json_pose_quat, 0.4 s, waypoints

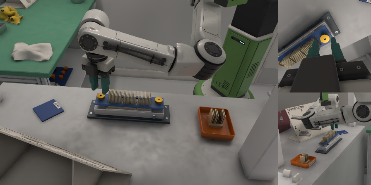R 822 81 113, 0 0 -100, 53 -85 0, 33. Base. Camera 1037 653 608, -42 -64 -65, -85 52 4
{"arm": {"position": [0.822, 0.081, 0.113], "rotation": [0.001, 0.961, 0.278, 0.002], "gripper": 0.033}, "base": [0.000, 0.000, 0.000]}

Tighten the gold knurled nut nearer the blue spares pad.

{"arm": {"position": [0.822, 0.081, 0.114], "rotation": [0.000, 0.730, 0.684, 0.001]}}
